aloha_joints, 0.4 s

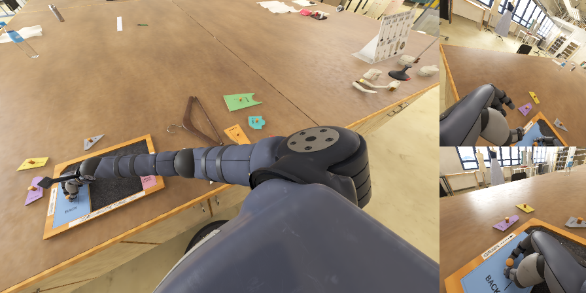R joints 50 -14 -57 46 38 -34 49, 608 250 33, -11 64 -76, 98 20 3, 4, tips 15 33 125, 16 59 126, 7 45 63, -10 43 56, -22 42 51. L joints 0 27 44 127 54 -80 62, 469 424 247, 63 -62 -47, -66 -74 11, 23, tips 15 -20 124, 15 -73 125, 6 -44 74, -10 -40 66, -22 -39 60. Torso joints 675. Base. Camera 102 -49 595, 41 -39 -82, -69 -72 0
[-0.007, 0.466, 0.763, 2.209, 0.938, -1.402, 1.089, 0.24, 0.015, -0.020, 0.124, 0.015, -0.073, 0.125, 0.006, -0.044, 0.074, -0.010, -0.040, 0.066, -0.022, -0.039, 0.060, 0.867, -0.236, -0.998, 0.811, 0.655, -0.595, 0.856, 0.04, 0.015, 0.033, 0.125, 0.016, 0.059, 0.126, 0.007, 0.045, 0.063, -0.010, 0.043, 0.056, -0.022, 0.042, 0.051, 0.675, 0.000, 0.000, 0.000]

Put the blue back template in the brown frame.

[-0.007, 0.466, 0.763, 2.211, 0.937, -1.402, 1.089, 0.24, 0.015, -0.020, 0.124, 0.015, -0.073, 0.125, 0.006, -0.044, 0.074, -0.010, -0.040, 0.066, -0.021, -0.039, 0.060, 0.916, -0.186, -1.089, 0.888, 0.684, -0.618, 0.964, 0.20, 0.015, 0.021, 0.125, 0.015, 0.071, 0.126, 0.007, 0.044, 0.067, -0.010, 0.042, 0.060, -0.021, 0.040, 0.054, 0.676, 0.000, 0.000, 0.000]
